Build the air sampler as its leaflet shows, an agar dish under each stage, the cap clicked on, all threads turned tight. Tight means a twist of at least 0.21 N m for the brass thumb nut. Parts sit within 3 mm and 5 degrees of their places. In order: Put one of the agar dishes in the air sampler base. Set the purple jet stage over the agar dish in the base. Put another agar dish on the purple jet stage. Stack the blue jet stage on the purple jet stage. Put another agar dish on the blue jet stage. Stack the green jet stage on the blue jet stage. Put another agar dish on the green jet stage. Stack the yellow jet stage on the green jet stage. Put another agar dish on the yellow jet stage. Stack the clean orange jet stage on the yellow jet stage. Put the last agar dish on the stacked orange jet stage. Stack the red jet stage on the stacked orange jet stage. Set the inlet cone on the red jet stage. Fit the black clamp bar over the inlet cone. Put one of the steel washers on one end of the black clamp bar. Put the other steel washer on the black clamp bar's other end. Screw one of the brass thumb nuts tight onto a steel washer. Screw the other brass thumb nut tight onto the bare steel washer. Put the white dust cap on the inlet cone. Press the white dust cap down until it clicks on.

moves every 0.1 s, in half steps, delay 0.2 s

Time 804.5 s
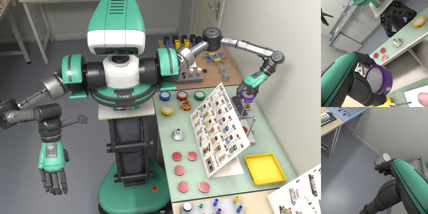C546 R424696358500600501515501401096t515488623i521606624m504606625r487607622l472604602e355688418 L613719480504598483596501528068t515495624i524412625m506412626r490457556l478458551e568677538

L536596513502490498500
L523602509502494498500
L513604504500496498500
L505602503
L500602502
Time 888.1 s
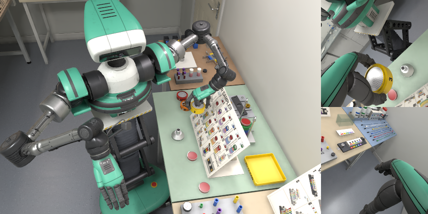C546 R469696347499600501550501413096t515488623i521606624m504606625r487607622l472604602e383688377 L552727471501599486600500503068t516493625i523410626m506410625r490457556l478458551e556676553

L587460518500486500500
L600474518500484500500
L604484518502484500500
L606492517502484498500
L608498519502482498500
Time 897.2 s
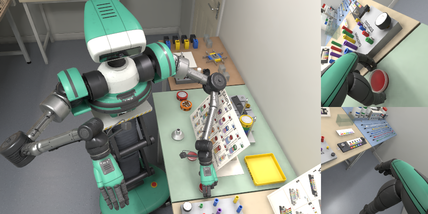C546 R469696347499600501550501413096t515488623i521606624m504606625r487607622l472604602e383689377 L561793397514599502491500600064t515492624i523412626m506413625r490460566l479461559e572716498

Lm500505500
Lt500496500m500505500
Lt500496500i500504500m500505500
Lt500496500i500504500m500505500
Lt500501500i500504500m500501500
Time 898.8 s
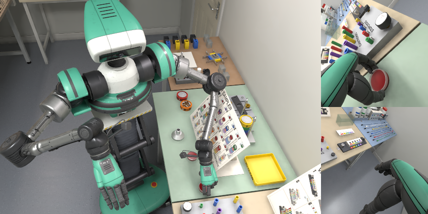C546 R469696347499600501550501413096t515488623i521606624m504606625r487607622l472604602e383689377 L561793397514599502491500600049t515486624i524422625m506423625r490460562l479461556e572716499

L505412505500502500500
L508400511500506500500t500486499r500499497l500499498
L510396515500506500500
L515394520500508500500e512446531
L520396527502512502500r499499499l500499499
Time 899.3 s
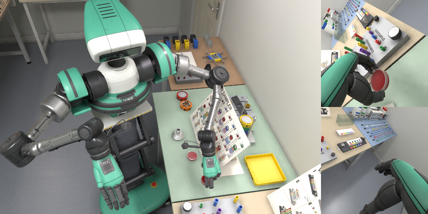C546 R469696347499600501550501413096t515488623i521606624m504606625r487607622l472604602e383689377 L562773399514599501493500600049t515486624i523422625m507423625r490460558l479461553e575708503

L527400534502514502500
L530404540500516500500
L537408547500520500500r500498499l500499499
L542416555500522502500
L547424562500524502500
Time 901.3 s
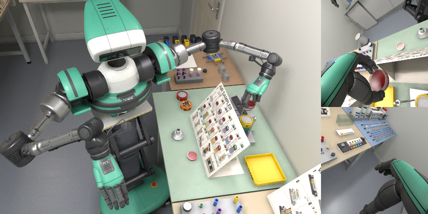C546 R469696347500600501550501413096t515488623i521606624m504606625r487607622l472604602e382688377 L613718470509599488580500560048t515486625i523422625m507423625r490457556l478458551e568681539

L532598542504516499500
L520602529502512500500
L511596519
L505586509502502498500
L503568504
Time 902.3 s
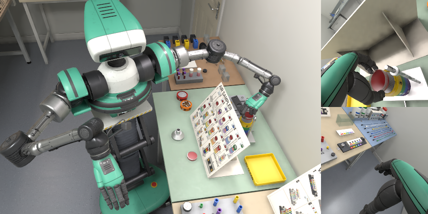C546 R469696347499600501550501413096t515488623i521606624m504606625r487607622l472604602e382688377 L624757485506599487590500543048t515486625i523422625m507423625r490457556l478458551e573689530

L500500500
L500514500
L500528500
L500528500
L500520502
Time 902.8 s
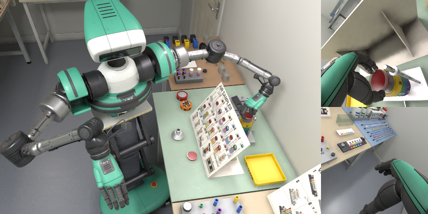C546 R469696347499600501550501413096t515488623i521606624m504606625r487607622l472604602e383688377 L624757485506599487590500543048t516486624i523422625m507423625r490457556l478458551e573689530

L500514500
L500512500
hold
hold
hold
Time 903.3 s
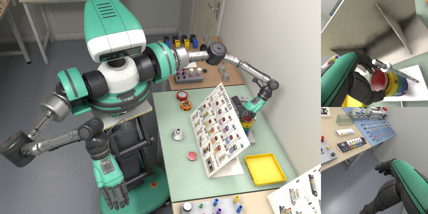C546 R469696347499600501550501413096t515488623i521606624m504606625r487607622l472604602e383688377 L624763484506599487590500543048t516486624i523422625m507423625r490457556l478458551e573691528

Lt500489499i500505500m500505499
L500500500t500496500i500502500m500502500
L500498500t500501500i500499500m500499500
L500494500t500501500i500499500
L500476500t500502500i500498500m500498500
L500454500t500502500i500498500m500498500
L500428502t500505500i500495500m500493500r500501501l500501501
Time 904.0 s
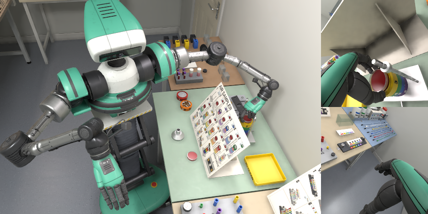C546 R469696347499600501550501413096t515488623i521606624m504606625r487607622l472604602e382688377 L624763485506599487590500543051t516488625i524421626m507422625r490457556l478458551e573691528

L497412505500496500500t500509500i500490500m500488500r500503503
L490404516500484500500t499513500i500485500m500485500r500502506l501502505
L482408529500470500500m500489500r500501504l501501504e465462566
L473434548500452500500r500500503l501502504
L464468562498440502500r500500502l501502503
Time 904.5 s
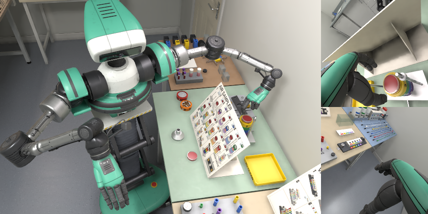C546 R469697347499600501550501413096t515488623i521606624m504606625r487607622l472604602e382688377 L623744486507599488588499547074t516498625i524409626m507409626r490460559l478460553e570684535

L461492568500434502500r500500502l500501503
L461504566500432500500r500500502
L461510564498434500500r500500502
L461514564498434500500r500500502l500499501
L463522566500434500500r500500502
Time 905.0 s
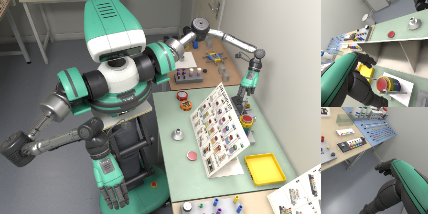C546 R469696347499600501550501413096t515488623i521606624m504606625r487607622l472604602e383689377 L615736502513599494551499586085t515503625i524403626m507404625r490460564l479462558e551672557

L463528566500434500500
L463540566500434500500
L465552564500434500500
L468568557500440500500e454472503
L471582553500446500500e485468492
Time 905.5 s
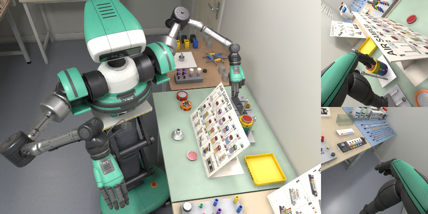C546 R469696347499600501550501413096t515488623i521606624m504606625r487607622l472604602e383689377 L604743520514599501491500600085t515503625i524403626m507404625r490460566l478461559e526664568

L476592546502456500500e498500500
L483598535502468500500e507530509
L489594520500480500500
L493584511500488500500
L497564505
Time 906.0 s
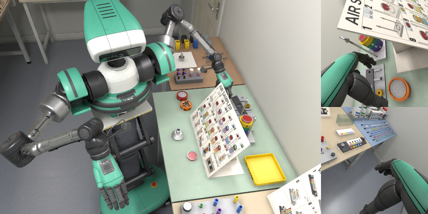C546 R469697347499600501550501413096t515488623i521606624m504606625r487607622l472604602e383688377 L597763532512599507449500586085t515503625i524403626m507404625r490460566l478461559e520663569

L498546502502498500500
L500524500
hold
hold
hold
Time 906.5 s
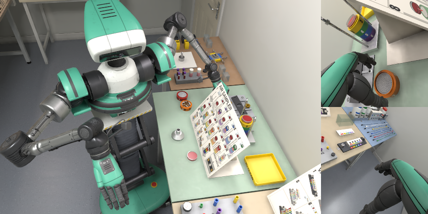C546 R469696347499600501550501413096t515488623i521606624m504606625r487607622l472604602e383689377 L596781535511599508442500582085t515503625i524403626m507404625r490460566l478461559e524674571

L503508504
L505516505
L505520505
L503522504
L500530502
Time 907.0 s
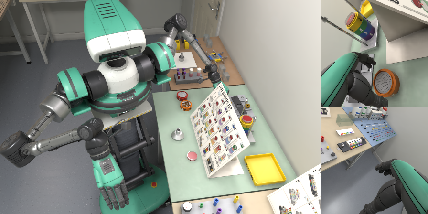C546 R469696347499600501550501413096t515488623i521606624m504606625r487607622l472604602e383689377 L597784536511599508442500582085t515503625i524403626m507404625r490460566l478461559e524675571

L498538500
L500532500
L500520500
hold
L500502500
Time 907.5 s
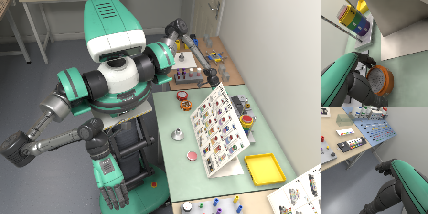C546 R469696347499600501550501413096t515488623i521606624m504606625r487607622l472604602e383689377 L597792536511599508442500582085t515503625i524403626m507404625r490460566l478461559e526683572

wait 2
Lt500498500i500502500m500502500
Lt500496500i500504500m500505500
Lt500496500i500504500
Lt500496500i500504500m500505500
Lt500496500i500504500m500505500
Li500504500m500505500
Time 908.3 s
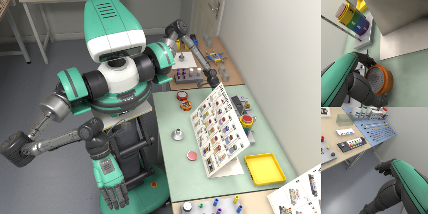C546 R469696347499600501550501413096t515488623i521606624m504606625r487607622l472604602e383689377 L597793536511599508442500582077t515500625i524407626m507408625r490460566l478461559e526684572

Lt500497500i500504500m500505500
Lt500502500i500504500m500500499
Lt500498500i499500500m500501500
Lt500491500i500501500m500503500r500500498l501500499
Lt500485500i500504500m500506500r500500497l501500497
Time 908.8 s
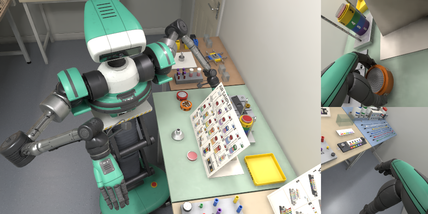C546 R469696347499600501550501413096t515488623i521606624m504606625r487607622l472604602e383689377 L597793536511599508442500582071t515498625i524412626m507412625r490460566l478461559e526684572

Li500505500m500507499r500500497
L500496500t500487500i500507500m500509499r500500497l501500497
L500476498r500500497
L500454498500502500500t501487500r500500497l500500498
L501430496500504500500r500500497l500500498e490444497
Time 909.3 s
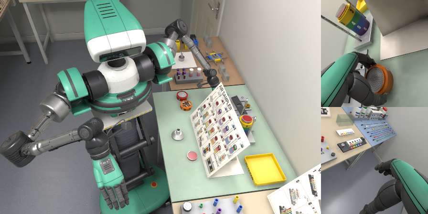C546 R469696347499600501550501413096t515488623i521606624m504606625r487607622l472604602e383689377 L597792536511599508442500582068t515495625i524412625m507413625r490460562l479461556e526683572

L503410493500506500500e487432494
L506400487500512500500r500499497l500499498e484430490
L509396480498518500500e484440488
L514398474498526500500
L518402469500532500500r499499499l500499499
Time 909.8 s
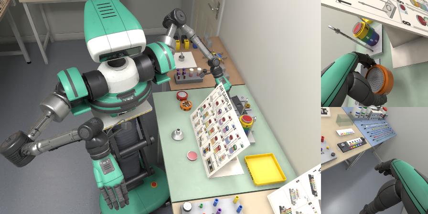C546 R469697347499600501550501413096t515488623i521606624m504606625r487607622l472604602e383688377 L598770534512599508448500586068t515496625i524412625m507413625r490460558l479460553e523668570

L519416465500536500500
L521430463498538500500
L523444462498538500500i499506500r500498499l500499499e522520501
L521452463500536500500e530522500
L521460463500536500500e538516495
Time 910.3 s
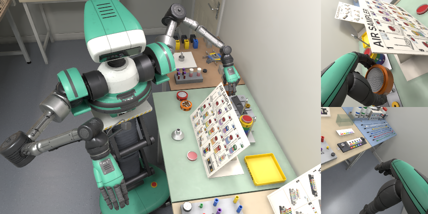C546 R469696347499600501550501413096t515488623i521606624m504606625r487607622l472604602e383689377 L603747524514599503478500598068t516496625i524412625m507413625r490459557l478459551e522661568

L521466463500538500500e545512490
L521472461500538500500e550514485
L521474461500538500500
L521478463498536500500
L521480463498536500500
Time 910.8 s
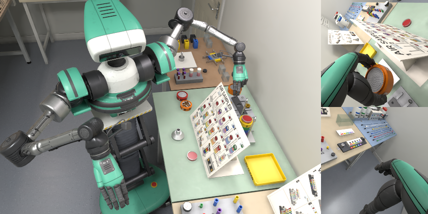C546 R469697347499600501550501413096t515488623i521606624m504606625r487607622l472604602e382688377 L608737514514599499513499599068t516496625i524412625m507413625r490457556l478458551e532665566

L521484463500538500500
L521486463502538500500
L521488461500538500500
L521490461500536500500
L521492463500536500500
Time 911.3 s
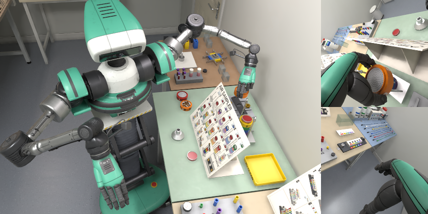C546 R469696347499600501550501413096t515488623i521606624m504606625r487607622l472604602e382688377 L614733504513599494547500588068t516496625i524412625m507413625r490457556l478458551e547670560

L521494463500538500500
L521496461500538500500
L521496461500536500500t499486500
L521498461500536500500
L521508463502536500500
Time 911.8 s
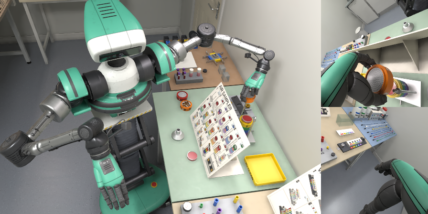C546 R469696347499600501550501413096t515488623i521606624m504606625r487607622l472604602e382688377 L620731493509599489574500567068t516496625i524412625m507413625r490457556l478458551e561677548

L518538467502532500500
L514568474500526500500
L508584487500514498500
L501582496500504498500
L498566502
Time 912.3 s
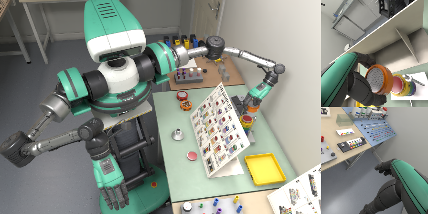C546 R469697347499600501550501413096t515488623i521606624m504606625r487607622l472604602e382688377 L624739485505599488590501544068t515496625i524412625m507413625r490457556l478458551e572686533

L498546502
L498524500
hold
hold
L500498502
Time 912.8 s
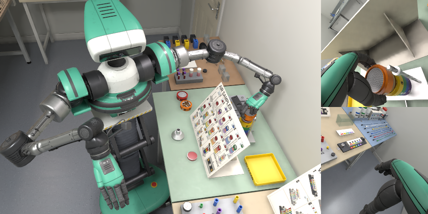C546 R469696347499600501550501413096t515488623i521606624m504606625r487607622l472604602e382688377 L624755484506599487590500543068t515496625i524412625m507413625r490457556l478458551e573689530

hold
L500500500
L498512500t501486500
L498524502
L500530502
L500530500
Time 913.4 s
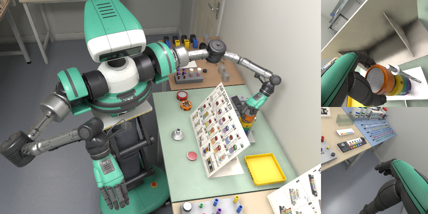C546 R469696347499600501550501413096t515488623i521606624m504606625r487607622l472604602e382688377 L625756484506599487590500543068t515496625i524412625m507413625r490457556l478458551e573689530

L500522500
L500512500
L500506500
hold
hold
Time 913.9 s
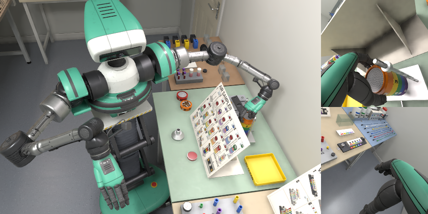C546 R469696347499600501550501413096t515488623i521606624m504606625r487607622l472604602e382688377 L625763485506599487590500543068t515496625i524412625m507413625r490457556l478458551e573691528

L500498502t501490500i500505500m500506499
L500496502t500497500i500502500m500502500
Lt500501500i500499500m500499500
L500492500t500501500i500499500m500499500
L500474500t500502500i500498500m500498500
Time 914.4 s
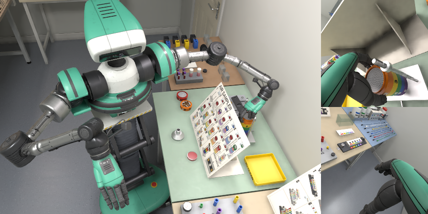C546 R469696347499600501550501413096t515488623i521606624m504606625r487607622l472604602e382688377 L625763485506599488590500543069t515496624i524412625m507413625r490457556l478458551e573691528

L500454500t500502500i500498500m500498500
L500430500t500505500i500494500m500493500r500501501l500501501
L500414500t500503500m500494500r500501502
L500410500r500502506l501502505
L500416500r500501504l501501503
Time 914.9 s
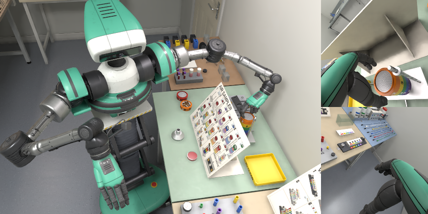C546 R469696347499600501550501413096t515488623i521606624m504606625r487607622l472604602e382688377 L625754485506599487590500543077t515500624i524408625m507409625r490457556l478458551e573688530

L500432498l501501506
L500452498r500500502
L500476500l500501504
L500492500r500500502l500500502
Lr500500502
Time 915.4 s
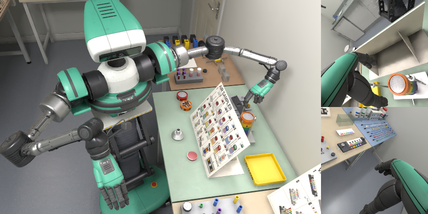C546 R469696347499600501550501413096t515488623i521606624m504606625r487607622l472604602e382688377 L624733485506599487590500543082t515501624i524405625m507405625r490459562l479461558e572685532

L500500500r500500502
Lr500500502 B500500501
B498500509
Lr500501501 B493500523
B488500539
B485500553
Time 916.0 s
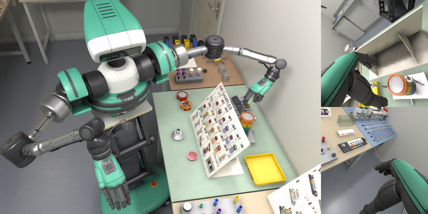C546 R470697347499600501551501414096t515488623i521606624m504606625r487607622l472604602e383688377 L624733486506599488590500544082t515501624i524405625m507405625r490459565l478461560e571685534

B482500562
B480499567
B480499568
B482499565
B484500557
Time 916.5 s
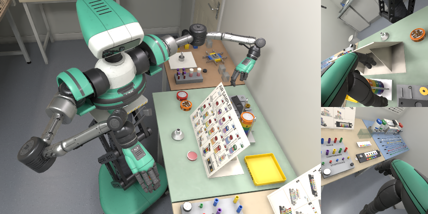C546 R493696362499600501569501428096t515488623i521606624m504606625r487607622l472604602e400688371 L613733532509599489578500563082t515501624i524405625m507405625r490460566l479461560e553685562

B487500545
B491500530
B496500513
hold
hold
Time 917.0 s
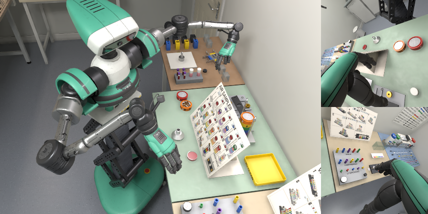C546 R508696376499600500580501440096t515488623i521606624m504606625r487607622l472604602e416688369 L596733564511599490566500575082t515501624i524405625m507405625r490460566l479461560e530685586

hold
hold
hold
hold
hold
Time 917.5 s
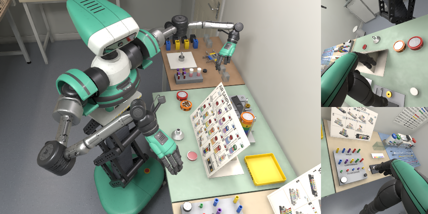C546 R508697375499600501580501440096t515488623i521606624m504606625r487607622l472604602e417688369 L597733563510599491566500575082t515501624i524405625m507405625r490460566l479461560e530685586

hold
L497478490500498500500t500498500i500502500m500502500
L491458481500494500500t500495500i500505500m500505500
L479454454500486500500i500505500
L469462428500476500500t500495500i500505500m500505500
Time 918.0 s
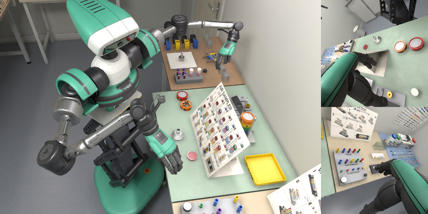C546 R508697375499600501580501440096t515488623i521606624m504606625r487607622l472604602e417688369 L597730562511599491565500576080t515500624i524406625m507406625r490460566l479461560e529685587

L461474409500470500500t500498500i500501500m500501500
L457488397498468500500t500493500i500503500m500503499r500499499l500500499
L456498393498468500500t500499500i500501500m500501500r500499500l501500500
L456500393498466500500t500495500i500504500m500504500r500500499l500500499
L454502393498466500500t500501500i500501500m500501500r500500501l500500501
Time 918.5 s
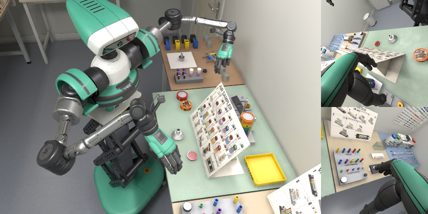C546 R508696375499600501580501440096t515488623i521606624m504606625r487607622l472604602e417688369 L588723540513599495545499589066t515493624i524412625m507412625r490460565l478461559e521679593

L454504393498466500500
L456506393498466500500
L456508393498466500500
L456512393498468500500t500501500
L457516395498468498500
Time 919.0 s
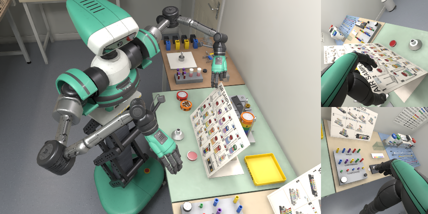C546 R508696376499600501580501440096t515488623i521606624m504606625r487607622l472604602e417688369 L576724512513599499516499599065t515493625i524413625m507413625r490459566l478461560e518677594

L457520395500468498500
L459524395500468500500
L459530397498468500500
L459534399498468498500
L460540401500468498500e565564416
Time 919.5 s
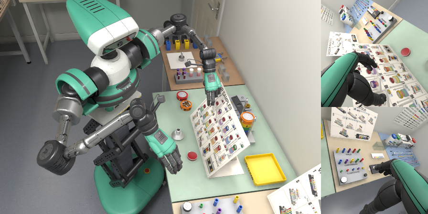C546 R508696376499600500580501440096t515488623i521606624m504606625r487607622l472604602e417688369 L565730484513599503486499599066t515493625i524413625m507413625r490459566l478461560e529684587

L462548404500470498500
L465556410500472498500
L466568416500474498500
L469578424500476498500
L472586433500478498500
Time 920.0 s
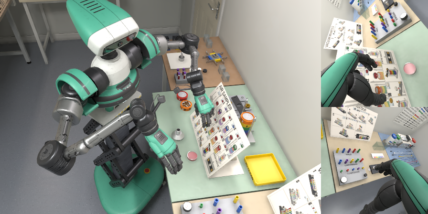C546 R508696375499600500580501440096t515488623i521606624m504606625r487607622l472604602e417688369 L555743459512599506459499591066t515493625i524413625m507413625r490459566l478461560e544701565

L476596445500482498500
L480602456500486500500
L486602472500492500500
L492594483500496498500e485534480
L497576492500498498500
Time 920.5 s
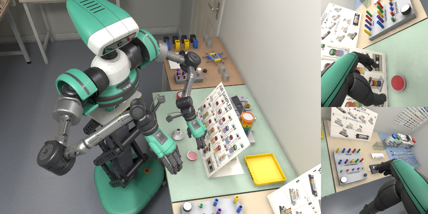C546 R508696375499600501580501440096t515488623i521606624m504606625r487607622l472604602e417688369 L550764444511599508444499583066t515493625i524413625m507413625r490459566l478461560e545718545

L498554498
L498530502
hold
hold
L500500500
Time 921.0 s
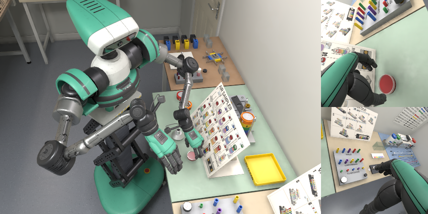C546 R508696375499600501580501440096t515488623i521606624m504606625r487607622l472604602e417688369 L548782441512599508443500582066t515494625i524413625m507413625r490459566l478461560e542724542

L502502500
L505514503
L505526507
L505532507
L503532504
L500528502
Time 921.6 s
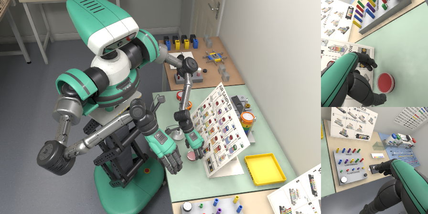C546 R508697375499600501580501440096t515488623i521606624m504606625r487607622l472604602e417688369 L549785442512599508443500582066t515494625i524413625m507413625r490459566l478461560e542725543

L500522500
L500518500
L500514500
L500508502
hold
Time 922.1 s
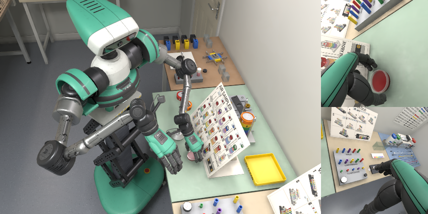C546 R508696375499600501580501440096t515488623i521606624m504606625r487607622l472604602e417688369 L550792443512599508443500582066t515494625i524413625m507413625r490459566l478461560e540728543

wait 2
Lt500495500i500505500m500505500
hold
Li500505500m500505500
Lt500496500i500505500m500505500
Lt500496500i500505500m500505500
